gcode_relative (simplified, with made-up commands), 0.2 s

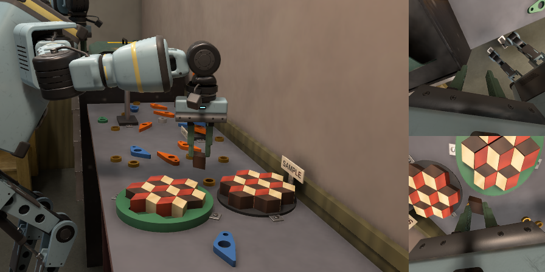R 177 -769 96, 0 0 -100, -78 62 -1, 26. L 326 140 201, 0 0 -100, -87 -49 -1, 43. Base. Camera -400 -1413 401, 65 70 -30, 75 -66 5

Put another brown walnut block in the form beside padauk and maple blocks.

T1 G91 G1 X-24.9 Y-13.9 Z-0.8 A0.0 B0.1 C7.4 S22.3
